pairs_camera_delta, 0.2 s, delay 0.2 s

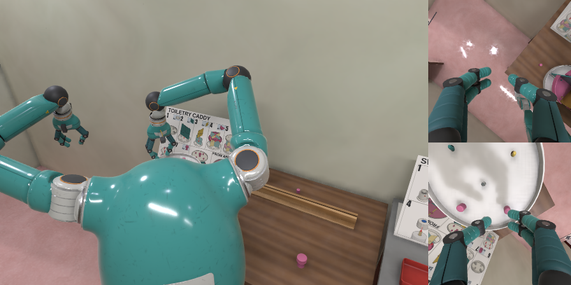R -207 45 1291, 0 81 59, -92 22 -31, 27, tips 0 -23 145, 12 22 146, -12 22 146. L -530 -4 1238, -9 62 78, 99 -2 13, 29, tips 0 23 145, 12 -22 146, -12 -22 147. Base. Camera 1753, -3 -84 -55

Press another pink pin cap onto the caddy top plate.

R: position x=+103 y=-30 z=+19 rotation rx=+12.5 ry=+2.9 rz=+11.8 grip=+2 thumb thumb_x=+0 thumb_y=-1 thumb_z=+0 index index_x=+0 index_y=+1 index_z=+0 middle middle_x=+0 middle_y=+1 middle_z=+1 | L: position x=+1 y=+0 z=+0 rotation rx=+0.0 ry=+0.0 rz=+0.1 grip=+1 thumb thumb_x=+0 thumb_y=+0 thumb_z=+0 index index_x=+0 index_y=+0 index_z=+0 middle middle_x=+0 middle_y=+0 middle_z=-1 | base forward=+0 left=+0 turn_left=+0.0
